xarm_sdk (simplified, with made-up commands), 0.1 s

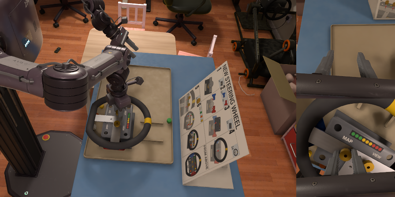R 441 -75 93, 0 0 -100, 57 -82 0, 23. L 478 263 132, 74 -11 -66, -14 -99 0, 48. Base. Camera 520 -713 919, 3 66 -75, 100 4 8
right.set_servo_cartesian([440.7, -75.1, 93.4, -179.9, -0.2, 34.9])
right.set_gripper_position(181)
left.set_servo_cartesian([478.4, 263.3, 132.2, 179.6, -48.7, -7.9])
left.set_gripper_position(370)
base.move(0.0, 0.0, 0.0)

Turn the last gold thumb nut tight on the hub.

right.set_servo_cartesian([441.4, -75.0, 93.0, -180.0, -0.1, 8.9])
right.set_gripper_position(0)
left.set_servo_cartesian([478.7, 263.2, 132.2, 179.6, -48.7, -7.9])
base.move(0.0, 0.1, 0.0)
